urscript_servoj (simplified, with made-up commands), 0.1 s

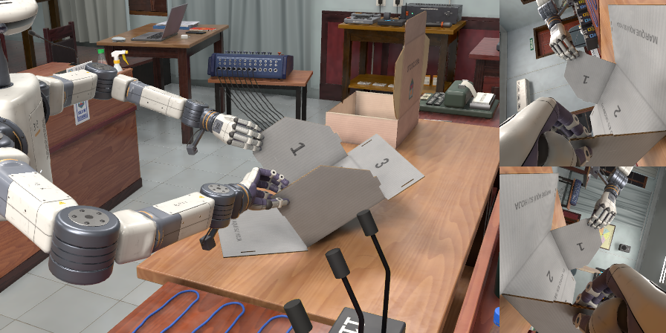R joints 76 56 -90 105 -2 -2 13, 651 -127 147, 92 18 -35, -12 97 19, 0, tips 13 40 123, 21 52 125, 5 53 123, -12 53 120, -27 51 109. L joints 82 67 -96 98 6 17 6, 655 245 150, 92 -19 -35, 13 97 -18, 0, tips 13 -41 123, 20 -53 125, 5 -54 123, -13 -55 120, -28 -53 109. Torso joints 593. Camera 400 -1350 695, 14 93 -35, 99 -15 -1
right: servoj([1.3265, 0.9710, -1.5703, 1.8262, -0.0278, -0.0334, 0.2196])
right: rq_move(255)
right: set_thumb([0.013, 0.040, 0.123])
right: set_index([0.021, 0.052, 0.125])
right: set_middle([0.005, 0.053, 0.123])
right: set_ring([-0.012, 0.053, 0.120])
right: set_little([-0.027, 0.051, 0.109])
left: servoj([1.4268, 1.1670, -1.6838, 1.7030, 0.1111, 0.2930, 0.1081])
left: rq_move(255)
left: set_thumb([0.013, -0.041, 0.123])
left: set_index([0.020, -0.053, 0.125])
left: set_middle([0.005, -0.054, 0.123])
left: set_ring([-0.013, -0.055, 0.120])
left: set_little([-0.028, -0.053, 0.109])
set_torso([0.593])

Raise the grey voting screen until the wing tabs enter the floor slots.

right: servoj([1.4105, 0.9855, -1.7028, 1.8843, 0.0019, -0.0499, 0.2323])
right: set_thumb([0.021, 0.069, 0.110])
right: set_index([0.019, 0.032, 0.115])
right: set_middle([0.005, 0.047, 0.120])
right: set_ring([-0.011, 0.053, 0.120])
left: servoj([1.5470, 1.1949, -1.8467, 1.7924, 0.0155, 0.2234, 0.2098])
left: set_thumb([0.021, -0.067, 0.110])
left: set_index([0.019, -0.031, 0.114])
left: set_middle([0.005, -0.049, 0.121])
left: set_ring([-0.012, -0.054, 0.120])
left: set_little([-0.028, -0.052, 0.109])
